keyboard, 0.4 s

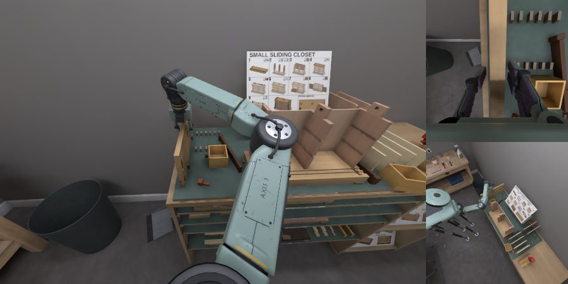R -134 367 570, -2 97 25, 100 0 5, 44. Base. Camera 510, 0 60 80, 100 0 0

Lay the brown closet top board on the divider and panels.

> f15 w4
